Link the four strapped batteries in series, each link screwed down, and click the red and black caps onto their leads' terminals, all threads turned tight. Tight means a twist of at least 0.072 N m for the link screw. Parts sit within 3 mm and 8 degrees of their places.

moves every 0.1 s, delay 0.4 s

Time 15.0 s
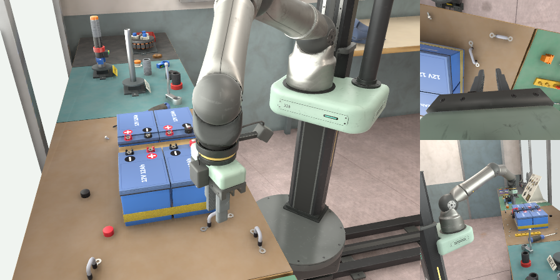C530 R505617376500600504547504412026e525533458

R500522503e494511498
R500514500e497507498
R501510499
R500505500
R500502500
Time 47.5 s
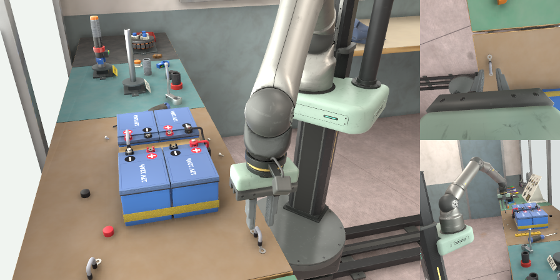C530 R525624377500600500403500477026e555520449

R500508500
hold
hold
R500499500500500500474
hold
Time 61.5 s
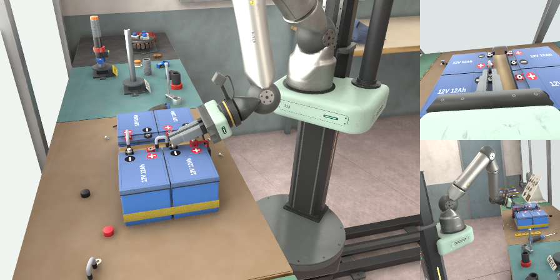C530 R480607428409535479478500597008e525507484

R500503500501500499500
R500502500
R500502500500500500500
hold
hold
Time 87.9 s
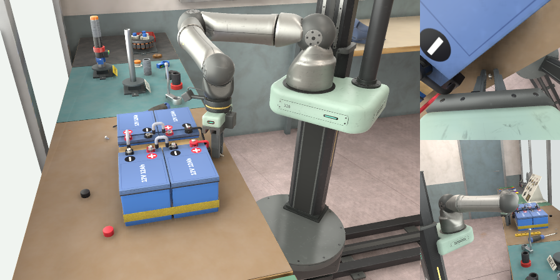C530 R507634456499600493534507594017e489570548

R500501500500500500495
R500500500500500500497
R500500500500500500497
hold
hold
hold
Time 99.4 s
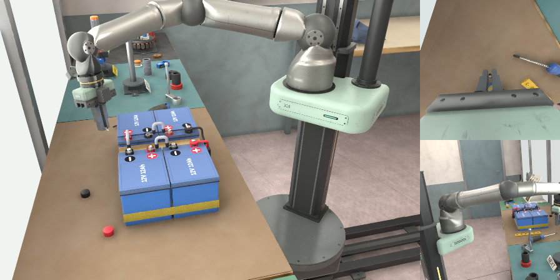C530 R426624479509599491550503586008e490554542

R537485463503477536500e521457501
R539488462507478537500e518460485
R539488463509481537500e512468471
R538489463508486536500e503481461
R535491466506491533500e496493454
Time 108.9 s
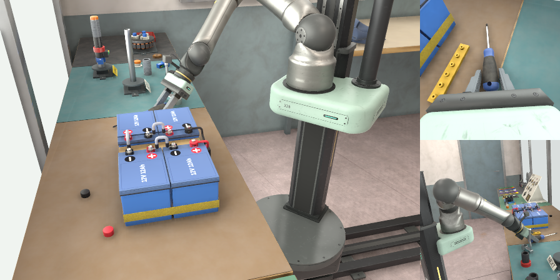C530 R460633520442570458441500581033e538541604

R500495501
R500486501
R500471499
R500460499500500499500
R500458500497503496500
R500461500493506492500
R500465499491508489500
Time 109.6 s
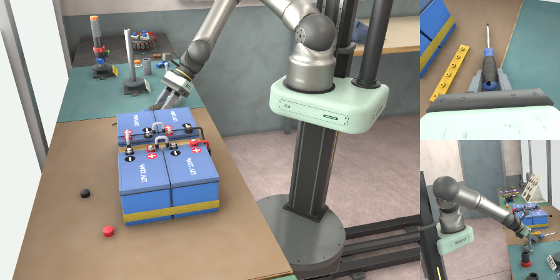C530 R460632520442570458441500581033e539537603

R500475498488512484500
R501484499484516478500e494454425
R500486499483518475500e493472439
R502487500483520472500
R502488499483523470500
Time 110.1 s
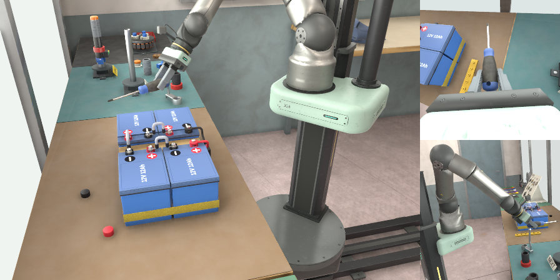C530 R460611520446573457447510584033e545504582

R502488499484525467500
R502487499485527463500
R502485499486528460500
R503485499488529458500
R503485499490528456500
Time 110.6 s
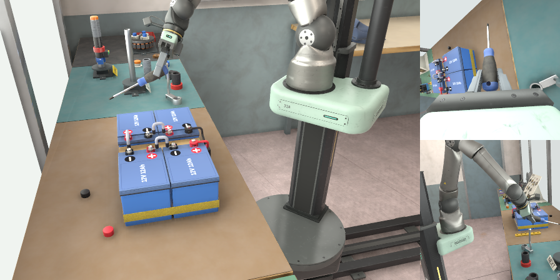C530 R461601519468579447498555583033e542489552

R503487498492526456500
R502492499495520461500e476516502
R502497499496510469500e475519506
R502504499496504479500
R501509499497501490500
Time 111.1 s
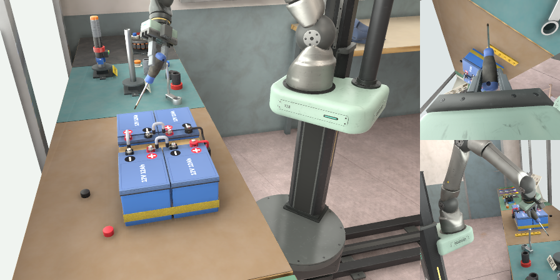C530 R462593518498577437577542549033e533492544

R501508500
R500504500
hold
hold
hold
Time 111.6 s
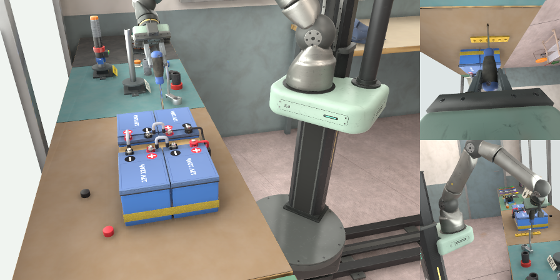C530 R463593518523567429595500531033e522501546

R500501500
R501502499
R501503499
R500503499
hold
R500503499
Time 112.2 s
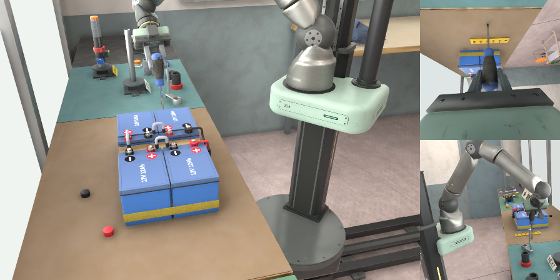C530 R463594518523567429595500531033e521501546

R500503499504500501500
R500504499510500503500
R500505501514500505500
R499505502516500506500
R499506502517500506500
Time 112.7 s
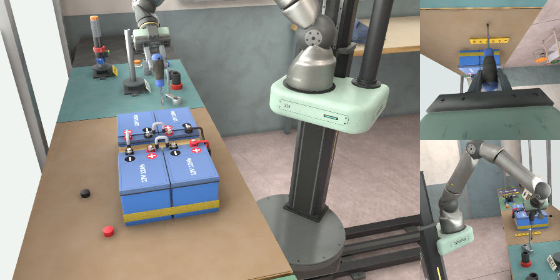C530 R463595518523567430595500531033e521501546

R499506501517500507500
R499506502516500507500
R498506502516500506500
R498506502517501506500
R499505502517501507500
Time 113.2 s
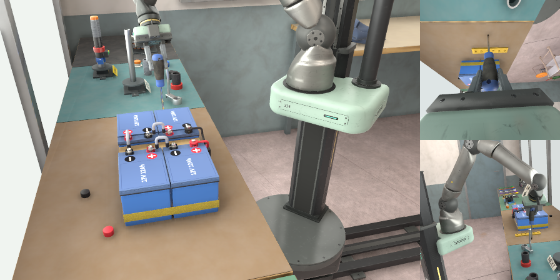C530 R463596518518584449595499531033e526495538

R499505501516500507500
R498506502516500506500
R498505502513500505500
hold
R499505502503500502500
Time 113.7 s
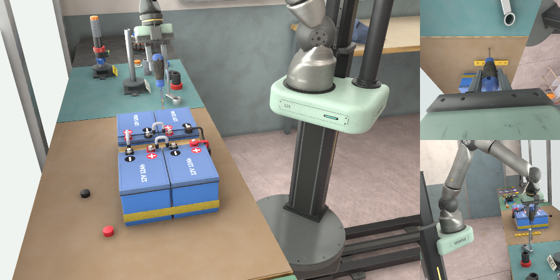C530 R463596518510595472595499531032e532490529

hold
hold
R498505503e499502492
R498505505e498502491
R498505503
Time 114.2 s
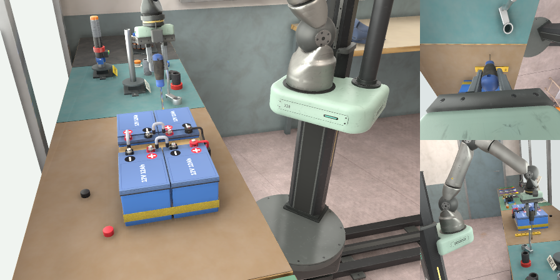C530 R463597519505599487595499531032e535488519

hold
hold
hold
Re500501494
Re499502486
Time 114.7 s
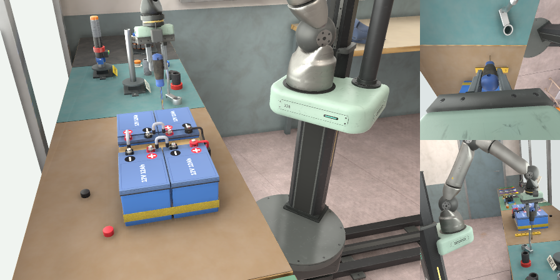C530 R463597520505599487595499532032e535489517

Re499504479
Re499505476
Re498506475
Re498507474
Re498509473
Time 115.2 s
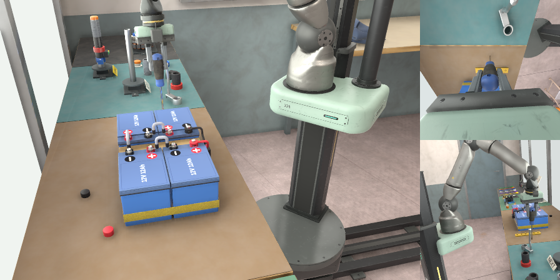C530 R463597520505599487595499531031e534489514

Re497511472
Re497512471
Re496514470
Re496517469
Re495520468
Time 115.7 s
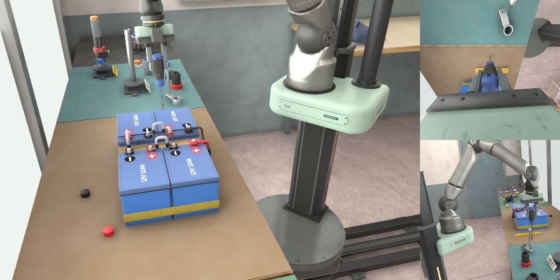C530 R463597520505599487595499531031e533493501

Re494522467
Re494525467
Re493529468
Re493532468
Re492533470
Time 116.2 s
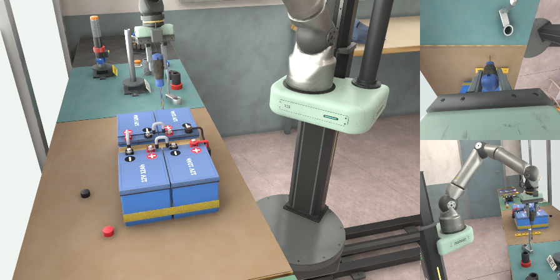C530 R463597520505599487595500531031e531501486

R500499499e496522480
R500493499501500501500e502507491
R500480494497498505500
R500469487493495511500
R500471475490490521500
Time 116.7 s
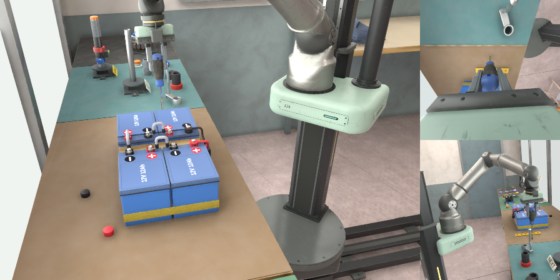C530 R462597520504599488595500531031e527515471

R500477462488485531500e555460505
R501480456495482536500e567462505
R502480455504483536500e571470502
R504481455513484531500e569489488
R506481456522485526500e566511470
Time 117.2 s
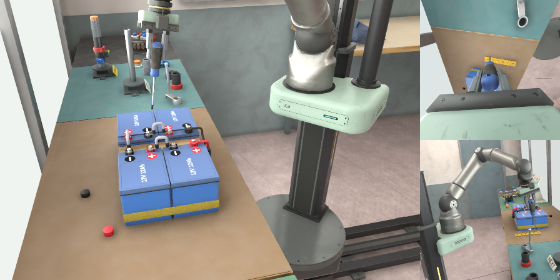C530 R462585511482595476587527541031e538507470

R508481454529485519500
R510480451534485510500
R511481449534485499500e537551456
R513482449532484487500e512544466
R515485452527483476500
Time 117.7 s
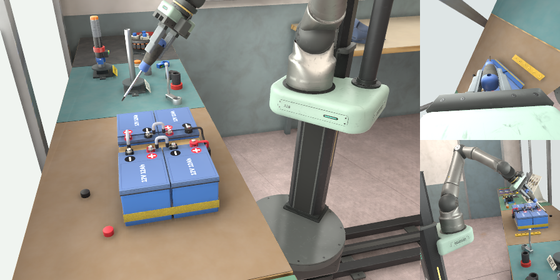C530 R464574487439577481543552574031e574497465

R517487454518481468500
R517488455507478465500
R517489455498475465500
R516493453494475472500
R514500451494480485500
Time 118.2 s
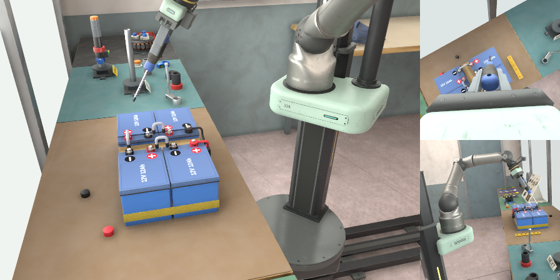C530 R472565459457590511516496599031e588518446

R511509458496487494500
R506516475498494498500
R501517490499498500500
R501512497
R500507499
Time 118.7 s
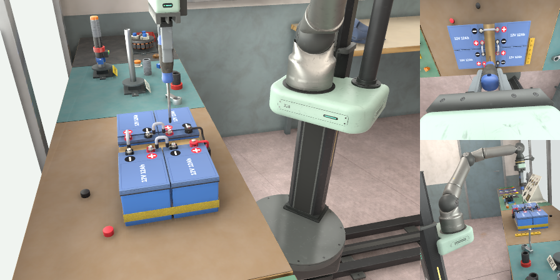C530 R480562433499600501472498596031e569510452

R499504501
R500502501
hold
R500500500
hold
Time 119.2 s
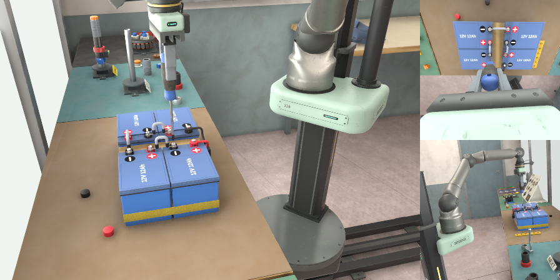C530 R481569429500600501469499595031e569513450

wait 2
R499502499
R499505499
R499506499
R500506500499504500500
R500504501500524500500e502511492
R500504500500545500500
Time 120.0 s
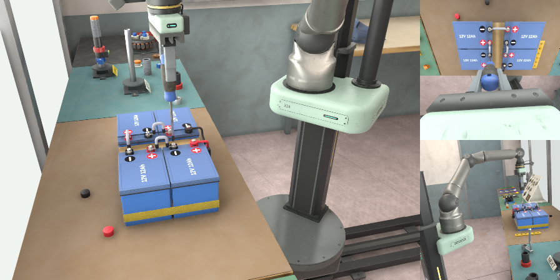C530 R481570429500600500469499595031e569513450

R500504500501555500500
R500503500500557500500
R500503500500557500500
R501503500501557500500e502519488
R501503500501557500500
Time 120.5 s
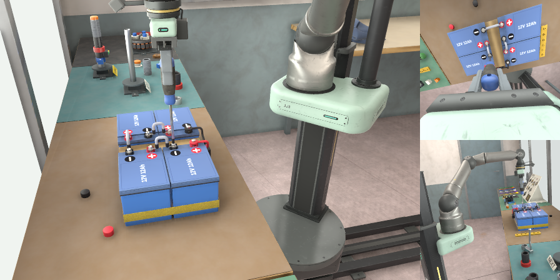C530 R480572429501600500494500600031e569517447

R501503500501557500500
R501503500500558500500
R501503500500558500500e500518492
R501503499500557500500e500511495
R501503499500553500500e500503498
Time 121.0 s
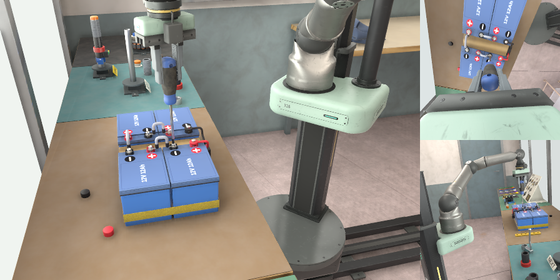C530 R481572429500600500590500544031e569526442

R501503499500533500500
R500503499500512499500
hold
hold
R501499500500500500500
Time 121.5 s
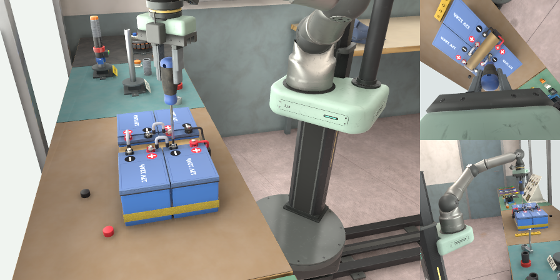C530 R481572429500600500582500442031e569531439

R501496500500496500500
R500495500500476500500
R499498501500454500500
R499499501500444500500
R500499500500443500500
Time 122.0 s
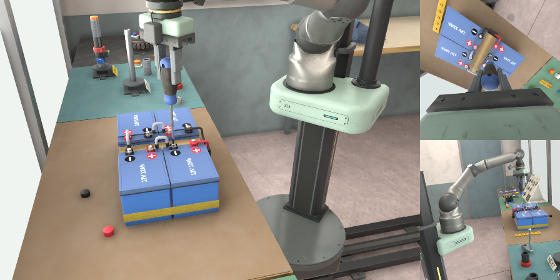C530 R481572429500600500575500434031e569532439

R499499500500442500500
R499500500500442500500e499486509
R499500500500443500500
R500500499500443500500
R499499500500442500500
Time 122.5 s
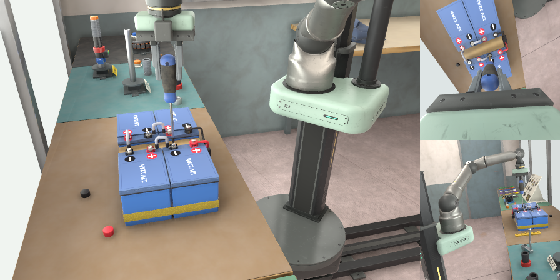C530 R481571429500600500600500509031e570524443

R499499500500442500500
R500500499500442500500
R500500499499443500500e498486511
R500499499499443500500
R500500500500443500500
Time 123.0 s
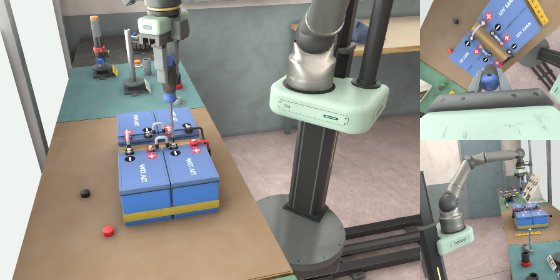C530 R480571429500600500537500593031e569515449

R500500500500442500500
R501500499500442500500
R501499499500443500500
R501499500500443500500
R500500500499443500500
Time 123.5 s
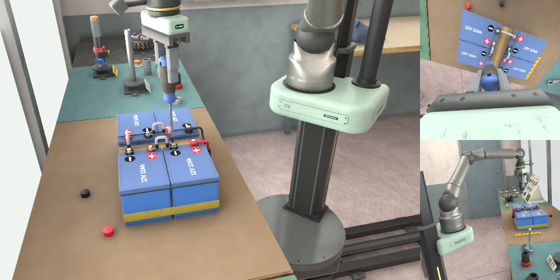C530 R480571428500600500442500582031e567507456

R501500500500442500500e493492513
R501499500500442500500e497497506
R501500500500447500500
R500504501500467500500
R499506501500493500500e500502497
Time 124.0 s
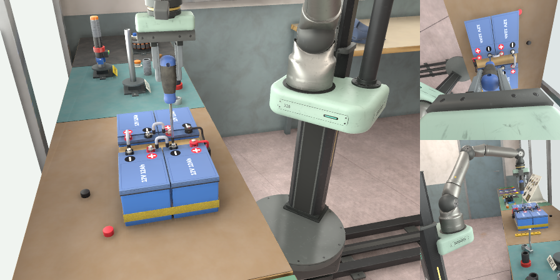C530 R481571428500600500403500474031e563500464

R500505499500523500500
R500503499500546500500
R499503499500557500500
R500503499500559500500
R500503499500559500500
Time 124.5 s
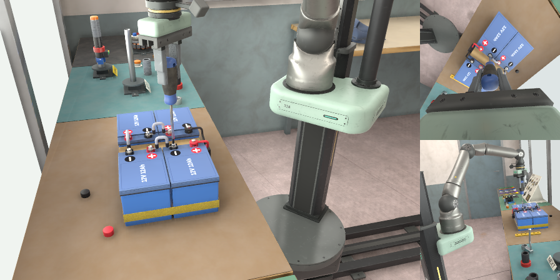C530 R481572429500600500444500417031e562498467

R500503499500558500500
R499503499500559500500e508517482
R500503499500559501500
R500503499501558501500
R500503500500559501500
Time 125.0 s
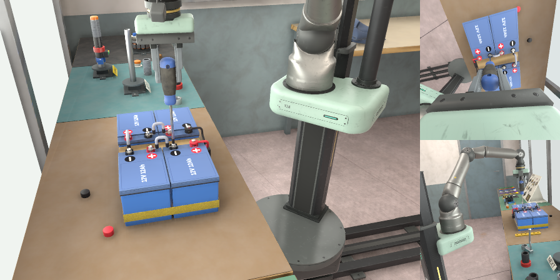C530 R481572429501600500400501502031e565504460

R499503501500559500500
R500503500500558500500
R500503500501559500500
R501503500501559501500
R501503500501559500500
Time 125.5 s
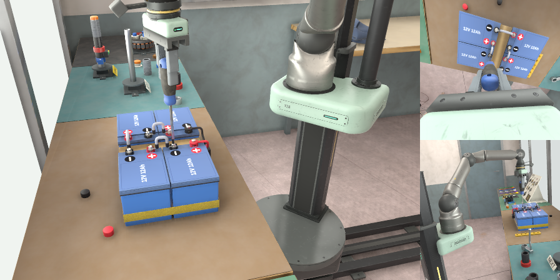C530 R480572429500600500457500590031e568512452

R501503500501559500500
R500503500501559500500
R501503500501559500500
R501503500500559500500
R501503500500559500500
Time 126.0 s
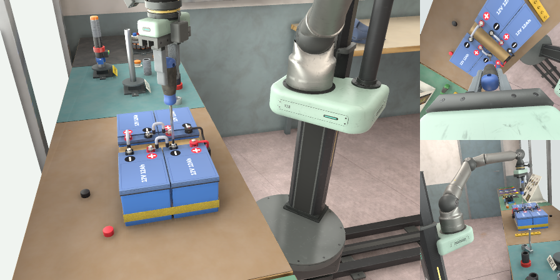C530 R481572429500600500561500579031e569520445

R501503499501559500500
R501503499501554500500e499518491
R501503499500534500500
R500503500500513500500
hold
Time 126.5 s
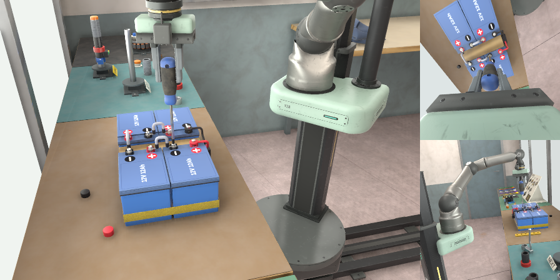C530 R481572429500600499598500480031e569528441

hold
R500499500
R500496500500496500500
R500495500500476500500
R500497500500454500500
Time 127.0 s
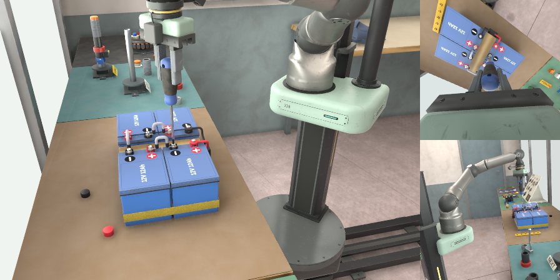C530 R481572429500600500575500434031e569532439

R500499500500444500500e501487506
R500500500500443500500
R499500500500443500500
R499499500500443500500
R499500500500443500500
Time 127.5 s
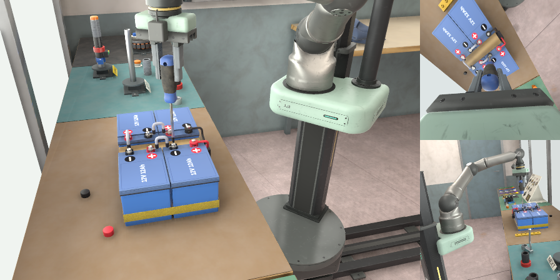C530 R481571429500600500597500476031e569528440

R499500500500442501500
R499499500500442501500e499486510
R500499499500442500500
R500500499500443500500
R500500500500443500500
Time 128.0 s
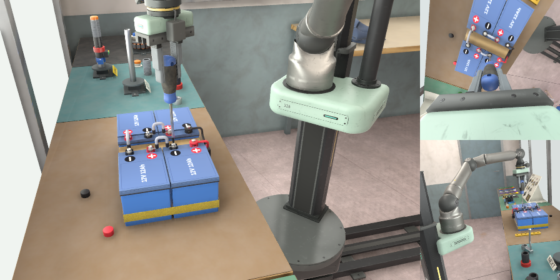C530 R481571429500600500565500576031e569520445

R500500499500442500500
R500499499500442500500
R500499500500443500500e495487512
R501500500500443500500
R501500499500442500500
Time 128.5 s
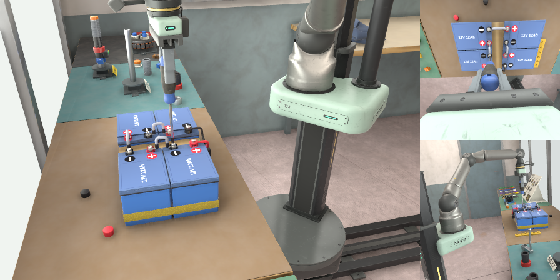C530 R480571429500600500462500592031e568511452

R501499500500442500500
R500500500500443499500
R501500500500443499500
R501499500500442500500
R501500500500446500500e499497505
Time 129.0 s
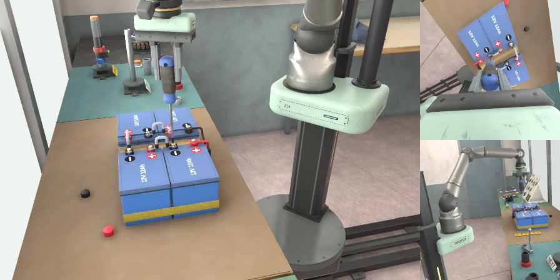C530 R481571428500600500400500507031e565503460

R500504500500467500500
R500507499500493500500
R500505500500523500500e504506491
R499503500500546500500e507511485
R500503499500556500500
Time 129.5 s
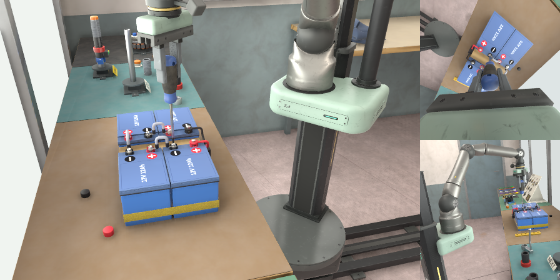C530 R481571428500600500443500418031e562498467

R500503499500559500500
R500503499500559500500
R499503499500559500500
R500503500500558500500e508517483
R500503500500559501500
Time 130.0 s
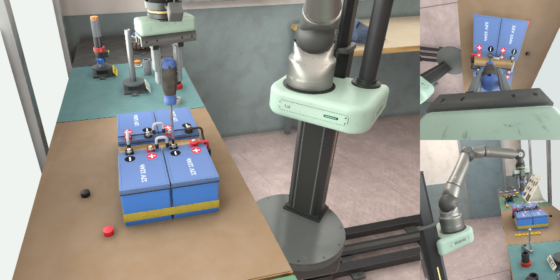C530 R481572428500600500405500469031e564502461

R500503499501559501500
R499503500500559500500
R500503500500559500500
R500503500501558501500
R501503500501558501500
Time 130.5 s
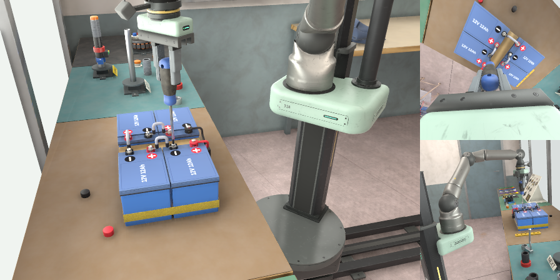C530 R481572429500600500430500571031e567510453

R500503500500559500500
R500503500500559500500
R500503500501559500500
R501503500501559500500
R501503500500559500500
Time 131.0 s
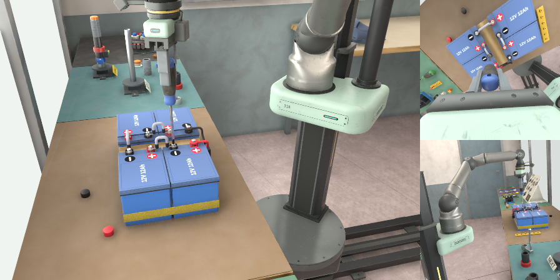C530 R481572429500600500532500595031e569518447

R501503500501559500500
R501503499501558500500
R501503499500559500500e500519490
R501503499500555500500e500513493
R501503499500534500500
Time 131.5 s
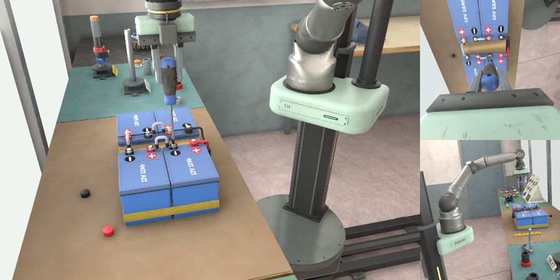C530 R481572429500600499599500514031e569526442

R501503500500513500500
hold
R500503499
hold
R500499500
